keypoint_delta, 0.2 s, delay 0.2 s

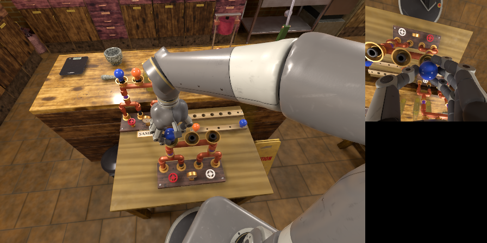R -40 525 313, 0 100 0, -97 0 -25, 41, tips 0 -28 175, 30 20 176, 0 37 179, -30 21 176. Base. Head 32 55. Camera 922, 0 82 57, 100 0 0

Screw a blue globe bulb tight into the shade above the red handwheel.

R498500499482500458521500540t500503499i500505501m500488498r500505501 B500500500 E499500
